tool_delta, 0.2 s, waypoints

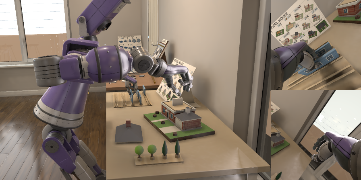R 167 276 969, 38 91 19, 81 -42 40, 18, tips 15 30 125, 24 63 125, 6 63 125, -10 41 66. L -40 529 1819, 0 100 0, -99 0 -10, 5, tips 15 -37 125, 24 -57 125, 6 -57 125, -10 -41 61. Base. Camera 592, -1 27 96, 100 2 0

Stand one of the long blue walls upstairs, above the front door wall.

R500500500500500500499t500500500i500499500m501500500r500500499 L500500438500500500495t500496499i500502499m500501499r500499501 B500500500
